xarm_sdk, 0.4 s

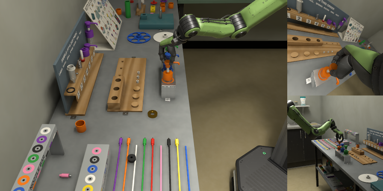R 480 -474 182, -2 2 -100, 13 -99 -3, 22, tips 16 28 124, 25 64 126, 7 65 125, -10 42 56. Base. Camera 1170 385 857, -42 -66 -62, -83 56 -3
arm.set_servo_cartesian([480.3, -474.4, 182.0, -178.5, 1.1, 7.6])
arm.set_gripper_position(192)
arm.move_thumb(16.2, 27.7, 124.0)
arm.move_index(24.7, 63.9, 125.8)
arm.move_middle(6.8, 64.8, 125.5)
arm.move_ring(-9.8, 42.5, 56.4)
base.move(0.0, 0.0, 0.0)

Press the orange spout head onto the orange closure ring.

arm.set_servo_cartesian([476.3, -476.7, 161.3, -178.2, 1.1, 8.5])
arm.set_gripper_position(58)
arm.move_thumb(19.2, 61.6, 109.9)
arm.move_index(21.2, 45.2, 118.6)
arm.move_middle(5.0, 46.8, 118.4)
arm.move_ring(-9.8, 43.5, 55.4)
